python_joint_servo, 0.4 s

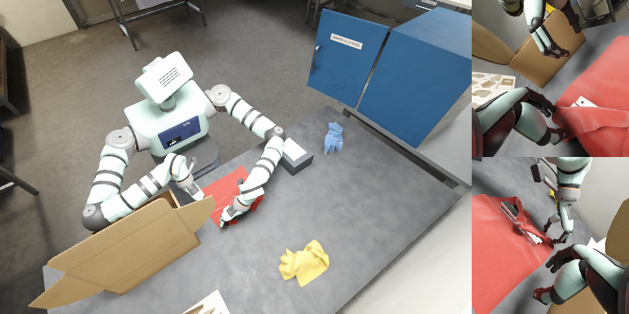R joints 91 54 -65 136 104 -114 129, 401 -75 77, -17 -2 -99, 98 15 -17, 40, tips 12 13 105, 18 65 106, 3 65 105. L joints 81 37 -58 86 117 -75 -12, 529 -16 27, 0 -2 -100, 1 100 -2, 33, tips 13 -17 105, 18 -62 106, 3 -62 105. Torso joints 176. Base. Camera 884 -138 925, -54 28 -79, 54 84 -7
right.servo_j([1.585, 0.949, -1.134, 2.374, 1.815, -1.992, 2.251])
right.gripper.move(0.040)
right.move_thumb(0.012, 0.013, 0.105)
right.move_index(0.018, 0.065, 0.106)
right.move_middle(0.003, 0.065, 0.105)
left.servo_j([1.416, 0.652, -1.019, 1.494, 2.034, -1.307, -0.209])
left.gripper.move(0.033)
left.move_thumb(0.013, -0.017, 0.105)
left.move_index(0.018, -0.062, 0.106)
left.move_middle(0.003, -0.062, 0.105)
torso.move(0.176)
base.move(0.000, 0.000, 0.000)

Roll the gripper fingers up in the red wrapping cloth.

left.servo_j([1.397, 0.641, -1.023, 1.485, 2.014, -1.293, -0.225])
left.move_thumb(0.013, -0.016, 0.105)
